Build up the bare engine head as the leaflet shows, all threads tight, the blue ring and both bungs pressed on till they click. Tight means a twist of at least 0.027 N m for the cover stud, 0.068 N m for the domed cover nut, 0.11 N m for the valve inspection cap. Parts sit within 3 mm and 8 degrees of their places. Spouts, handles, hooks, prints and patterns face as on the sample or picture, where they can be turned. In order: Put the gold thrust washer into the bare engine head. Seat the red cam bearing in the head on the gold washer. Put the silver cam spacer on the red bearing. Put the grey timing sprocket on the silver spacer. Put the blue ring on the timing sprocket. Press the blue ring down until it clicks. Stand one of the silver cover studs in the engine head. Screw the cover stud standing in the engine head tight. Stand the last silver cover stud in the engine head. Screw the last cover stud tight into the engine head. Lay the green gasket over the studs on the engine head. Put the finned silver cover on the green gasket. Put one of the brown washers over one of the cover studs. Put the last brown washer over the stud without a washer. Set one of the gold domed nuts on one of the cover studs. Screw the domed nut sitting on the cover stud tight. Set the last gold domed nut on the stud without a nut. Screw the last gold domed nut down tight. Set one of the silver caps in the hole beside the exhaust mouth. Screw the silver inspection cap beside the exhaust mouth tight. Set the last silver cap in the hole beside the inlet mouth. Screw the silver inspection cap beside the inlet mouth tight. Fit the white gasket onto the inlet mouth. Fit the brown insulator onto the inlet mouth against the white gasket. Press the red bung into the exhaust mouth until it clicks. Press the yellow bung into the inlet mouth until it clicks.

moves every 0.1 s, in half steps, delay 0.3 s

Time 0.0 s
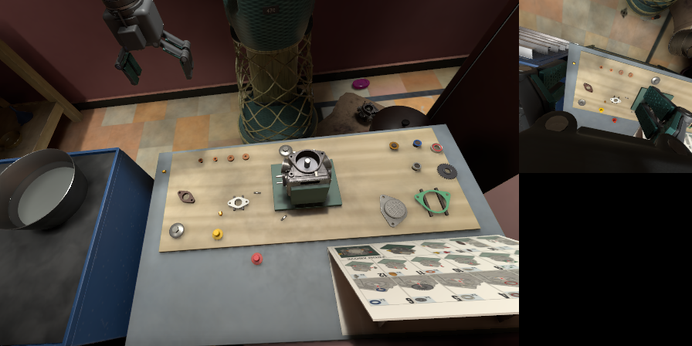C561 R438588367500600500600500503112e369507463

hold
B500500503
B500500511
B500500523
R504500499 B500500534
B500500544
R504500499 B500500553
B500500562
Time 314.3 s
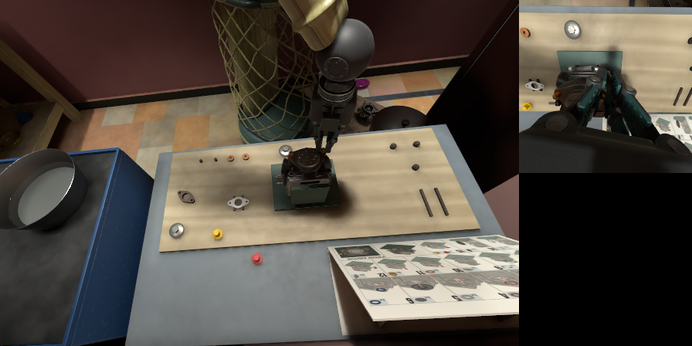C561 R527622339499600500597501475009e458475382

R511500483500622500500e593472524
R508500479499622502500e591478523
R502500480499622502500e587482524
R498500479498620501500e584484525
R494500484498592501500e567490520
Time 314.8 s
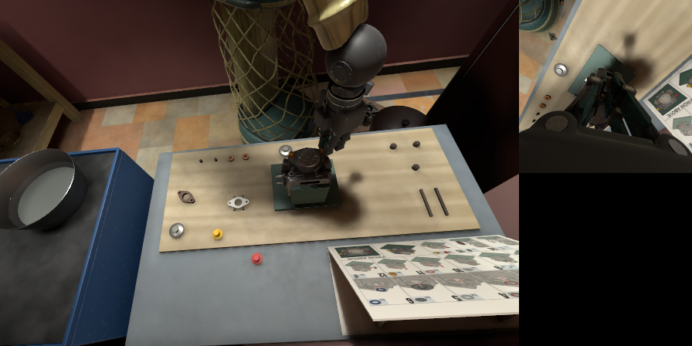C561 R531622336500600501530501405009e477468386

R496500493498546501500e536494511
hold
hold
hold
R500500500499500502505
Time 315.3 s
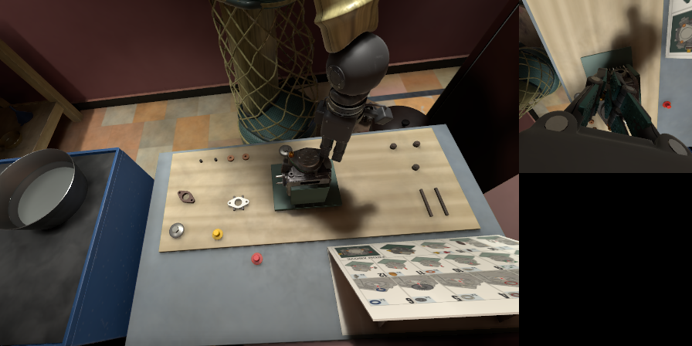C561 R531622332500600501456501410009e493465390

hold
hold
hold
R500500506500472500500
R504500516500426500500e452506488
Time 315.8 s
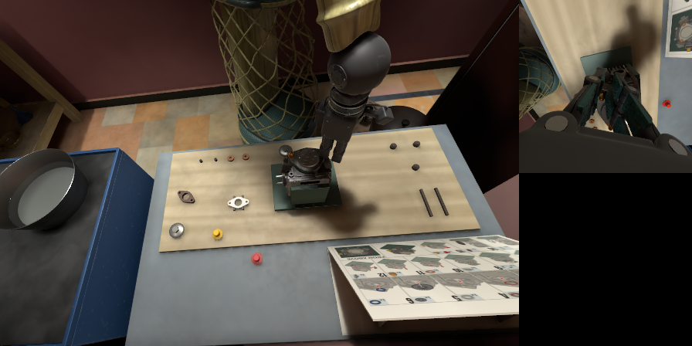C561 R531622332499600501455500411014e495465391

R503500520500394500500e432510482
R498498520500382500500e423514479
R496498522501380498500e415518479
R491500522501382498500e411524478
R485498516500382500500e408530479
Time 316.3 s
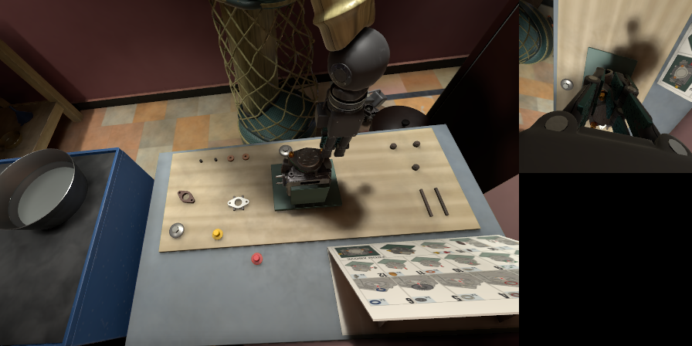C561 R531622335499600500513500401014e486467388

R481500513500382500500e408536479
R487500509500408500500
R494498505500456500500
hold
hold
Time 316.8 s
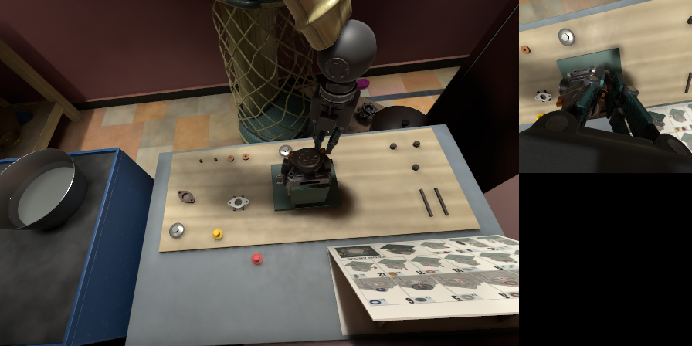C561 R528622339500600500594500466014e462473383

hold
R499500498500502500494
hold
hold
R500500500499502502497
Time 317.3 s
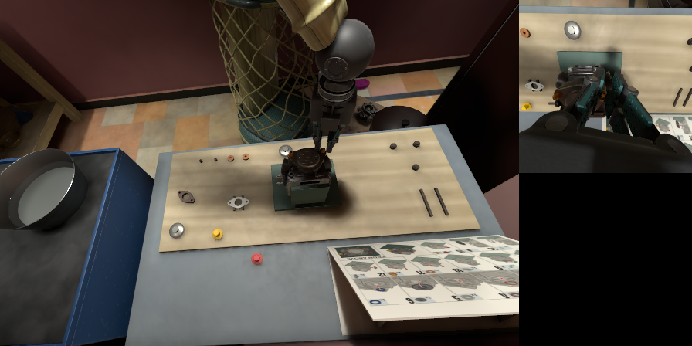C561 R527622340500600500597500477014e457476382

hold
hold
R504500499500528500500
R512500495500574500500e559474513
R515500490500608500500e588464520
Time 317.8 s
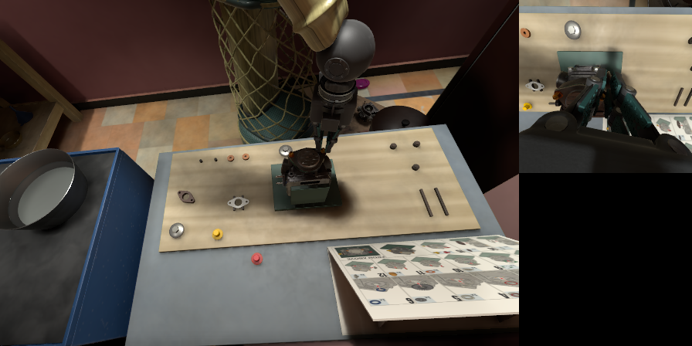C561 R527622339499600500597501477009e458476381

R517500486499620502500e594466522
R511500483499622502500e594470522
R506500479498620501500e591476523
R502500480498620501500e587480524
R498500479498620501500e584484525
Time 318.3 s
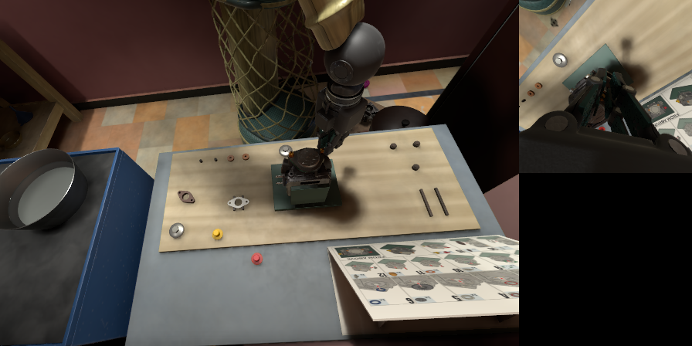C561 R531622337499600501550501414009e472470385

R494500484498594501500e567490520
R496500493498546501500e536494513
hold
hold
R500500500499500502505
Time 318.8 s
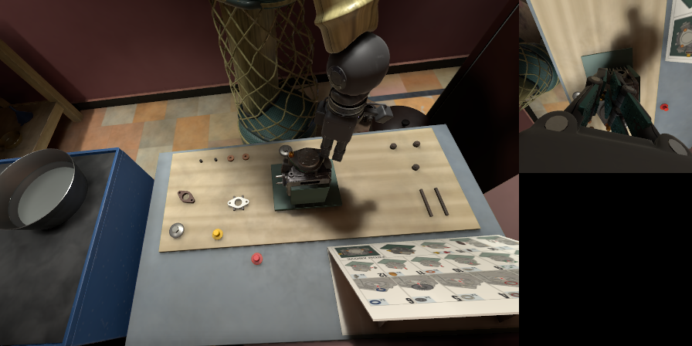C561 R531622332500600501457501410009e492466390

hold
hold
hold
R499498502500492500500
R501500511500450500500
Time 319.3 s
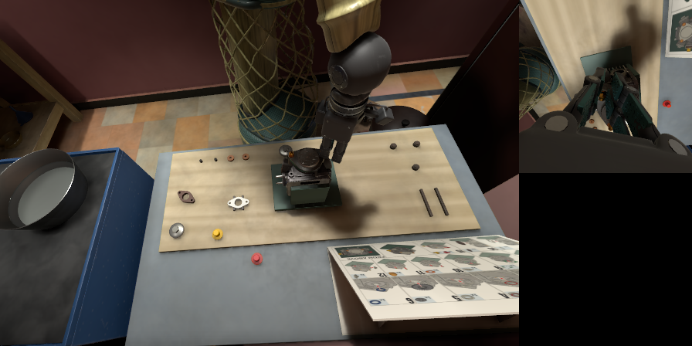C561 R531622332499600500455500411014e494466390

R503500518500406500500e440506484
R499500523501384498500e429510481
R496498522501382498500e418514480
R494498521500382500500e413522478
R490498518500380500500e411528478
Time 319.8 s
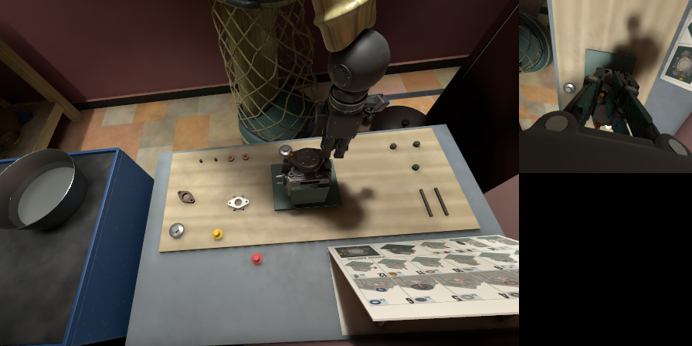C561 R531622334499600500502500400014e488466388

R485498514500382500500e406534478
R481500513500390500500e412538480
R488500507500430500500e445526490
hold
hold
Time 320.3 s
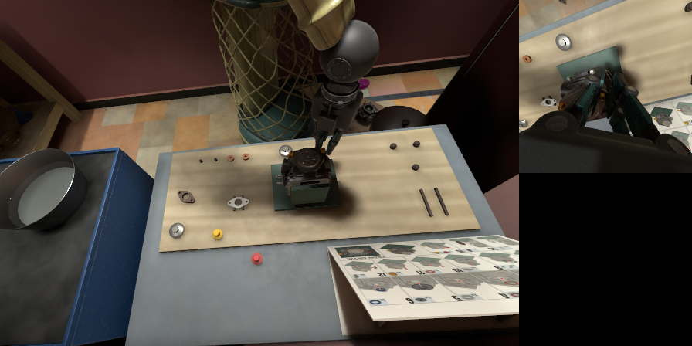C561 R528622339499600500590501457014e464473383

hold
R499500498500502500493
hold
hold
hold
